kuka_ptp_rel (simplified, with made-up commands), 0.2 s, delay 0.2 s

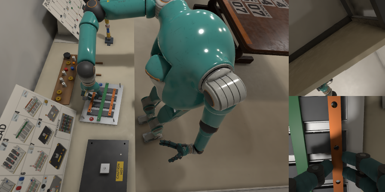R joints 87 36 -83 94 -104 77 -81, 456 -40 816, 6 -2 -100, 93 -35 6, 10, tips 0 -13 145, 12 14 147, -12 14 147. L joints -11 4 36 25 -42 103 -107, 102 323 610, 97 -19 14, 7 81 58, 126, tips 0 75 145, 12 -74 147, -12 -74 147. Torso joints 469. Base. Camera 381 390 1544, -24 -44 -86, -95 29 12

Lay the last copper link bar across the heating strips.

R: PTP_REL {A1 -0.43, A2 -0.36, A3 -0.29, A4 -0.50, A5 -0.46, A6 -0.43, A7 -0.09}
R: GRIP(0.0)
